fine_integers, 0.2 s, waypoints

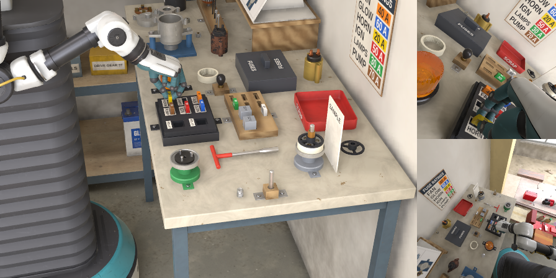R 378 -267 62, 9 0 -100, 99 -8 9, 2, tips 14 39 123, 24 56 125, 6 56 125, -10 42 56, -22 42 51. Base. Camera 144 -1679 895, 19 80 -56, 97 -24 -1
37840,-26696,6221,22598,20933,1052,176,1448,3917,12318,2373,5567,12549,591,5619,12474,-1028,4233,5589,-2202,4179,5094,0,0,0

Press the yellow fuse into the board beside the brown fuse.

37759,-26722,5607,22630,20971,992,0,2368,8658,8877,1696,2619,10804,440,3007,10760,-1059,4218,5576,-2179,4224,5097,2,-37,-1
